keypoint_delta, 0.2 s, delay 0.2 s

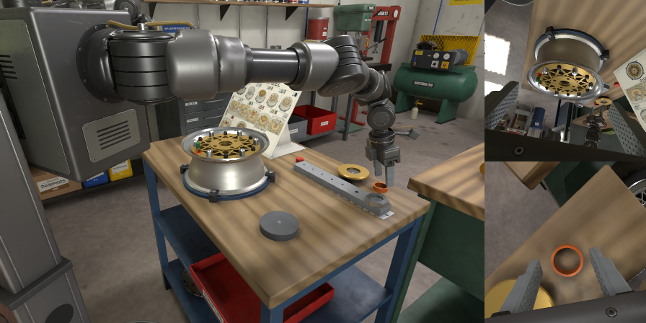R 435 434 790, 24 97 1, 6 0 -100, 59. L -269 171 1072, 44 77 -46, 72 0 69, 110. Base. Camera 477, 0 43 90, 100 1 0

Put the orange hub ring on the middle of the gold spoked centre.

R500516500 L500500500 B500500500
